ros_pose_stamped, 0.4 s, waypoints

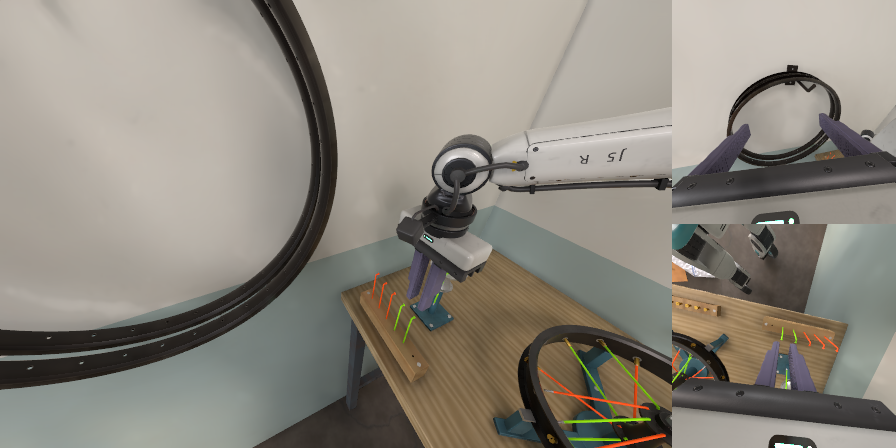R 437 -139 1037, 0 0 -100, 85 52 0, 18. L 73 290 1563, 93 14 -34, 23 -94 26, 128. Base. Head 3 34. Camera 158 5 1391, 82 4 -57, 5 -100 0
right_pose: {position: {x: 0.4367, y: -0.1392, z: 1.0368}, orientation: {x: 0.489, y: 0.872, z: -0.001, w: 0.003}}
right_gripper: {position: 0.0181}
left_pose: {position: {x: 0.0733, y: 0.2896, z: 1.5634}, orientation: {x: 0.801, y: 0.172, z: 0.572, w: 0.039}}
left_gripper: {position: 0.1280}
base: {forward: 0.0000, left: 0.0000, turn_left: 0.000}
head: {pan: 0.049, tilt: 0.601}

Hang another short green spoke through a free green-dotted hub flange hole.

right_pose: {position: {x: 0.4281, y: -0.1298, z: 1.0152}, orientation: {x: 0.519, y: 0.855, z: -0.002, w: 0.001}}
left_pose: {position: {x: 0.0737, y: 0.2893, z: 1.5635}, orientation: {x: 0.802, y: 0.169, z: 0.571, w: 0.041}}
base: {forward: -0.0001, left: 0.0000, turn_left: 0.000}
